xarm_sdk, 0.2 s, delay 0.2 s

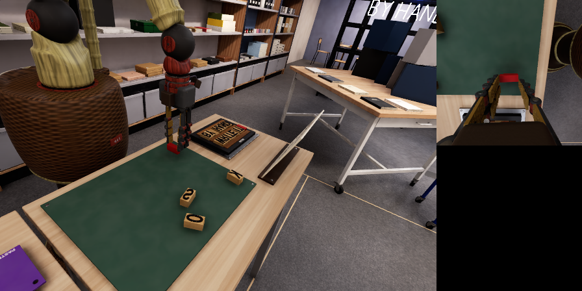R 476 -43 50, 0 0 -100, -97 23 0, 41. Base. Camera 745 -567 411, -21 82 -53, 94 32 12
arm.set_servo_cartesian([475.6, -43.4, 50.5, 180.0, 0.0, -103.2])
arm.set_gripper_position(261)
base.move(0.0, 0.0, 0.0)

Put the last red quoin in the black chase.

arm.set_servo_cartesian([501.1, 28.5, 80.2, 178.1, 0.3, -103.7])
arm.set_gripper_position(238)
base.move(-0.1, 0.0, 0.0)
